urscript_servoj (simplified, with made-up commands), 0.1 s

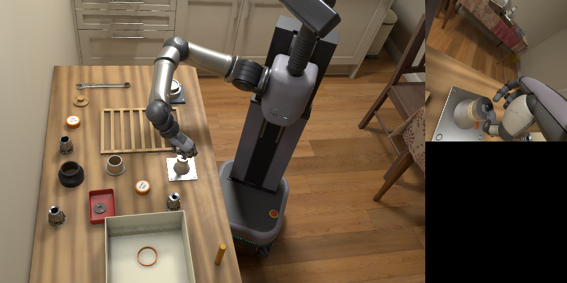R joints 149 70 28 96 143 75 101, 427 -269 83, -1 0 -100, 5 100 0, 9, tips 11 23 91, 16 53 93, 6 37 53, -9 36 47. Torso joints 678. Base. Camera 1262 -54 1164, -65 -10 -75, -30 94 13
servoj([2.6041, 1.2159, 0.4909, 1.6824, 2.4998, 1.3013, 1.7673])
rq_move(226)
set_thumb([0.011, 0.023, 0.091])
set_index([0.016, 0.053, 0.093])
set_middle([0.006, 0.037, 0.053])
set_ring([-0.009, 0.036, 0.047])
set_torso([0.678])
set_base([0.000, 0.000, 0.0000])

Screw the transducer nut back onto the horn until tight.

servoj([2.6188, 1.2192, 0.5687, 1.6607, 2.4952, 1.3793, 1.8246])
rq_move(170)
set_thumb([0.011, 0.010, 0.091])
set_index([0.014, 0.069, 0.092])
set_middle([0.006, 0.037, 0.058])
set_ring([-0.009, 0.035, 0.051])
